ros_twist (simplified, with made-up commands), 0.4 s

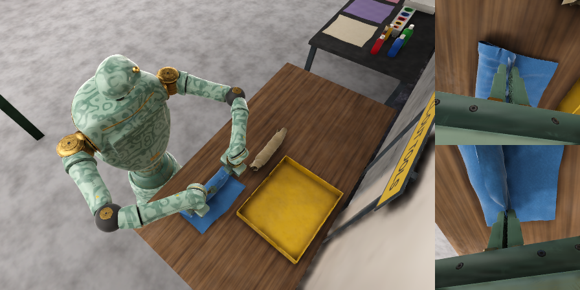R 511 -69 74, -17 0 -99, 99 1 -17, 3. L 511 167 74, -17 -1 -99, 99 0 -17, 6. Base. Camera 849 -242 1106, -39 39 -83, 76 65 -5

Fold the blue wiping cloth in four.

right_twist: {linear: {x: 0.060, y: 0.001, z: -0.070}, angular: {x: 0.00, y: 0.10, z: 0.00}}
right_gripper: {position: 0.000}
left_twist: {linear: {x: 0.061, y: 0.000, z: -0.069}, angular: {x: -0.01, y: 0.12, z: 0.00}}
left_gripper: {position: 0.001}
cmd_vel: {linear: {x: 0.000, y: 0.000}, angular: {z: 0.000}}
